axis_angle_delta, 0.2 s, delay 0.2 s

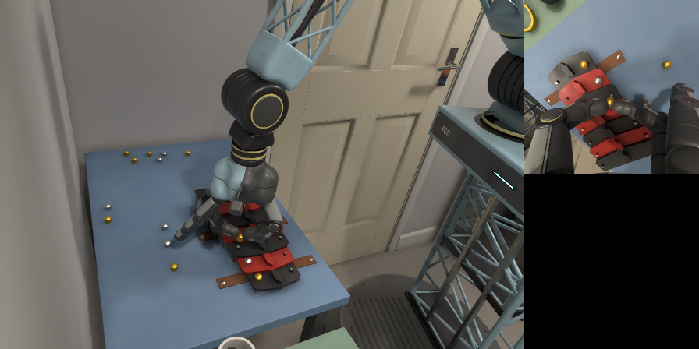R 660 126 62, 0 0 -100, 95 -30 0, 5, tips 0 -17 158, 30 107 171, 0 12 160, -30 97 175. Camera 743 665 555, -17 -83 -54, -99 13 11

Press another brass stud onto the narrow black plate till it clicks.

position: 0.1 0.0 -0.8; gripper: 0.0; thumb: 0.0 0.7 -0.4; index: 0.0 0.1 0.0; middle: 0.0 -1.1 -0.6; ring: 0.0 -0.1 0.1
